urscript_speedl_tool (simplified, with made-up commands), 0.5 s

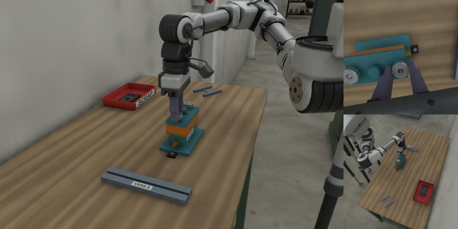R 7 325 677, -1 100 0, -31 0 -95, 29. Base. Camera 1316, -1 43 90, 100 2 0

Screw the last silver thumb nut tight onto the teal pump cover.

speedl(in_tool([0.000, 0.001, 0.001, -0.01, 0.00, 2.09]), a=5)
rq_move(255)
set_base([0.000, 0.000, 0.000])
